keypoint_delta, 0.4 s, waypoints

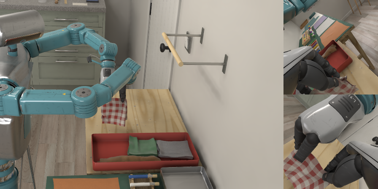R -25 853 1592, 0 100 0, -14 0 99, 0, tips 14 36 124, 18 50 125, 5 48 124. L -106 854 1580, 0 100 0, -13 0 99, 0, tips 12 -36 125, 24 -46 124, 4 -50 126. Base. Camera 1019, 3 46 89, 100 -8 0

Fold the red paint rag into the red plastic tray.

R497506455498500499498500499t503520493i501487494m499496498 L496506455499500500499500500t505475490i496510495m501509496 B500500500
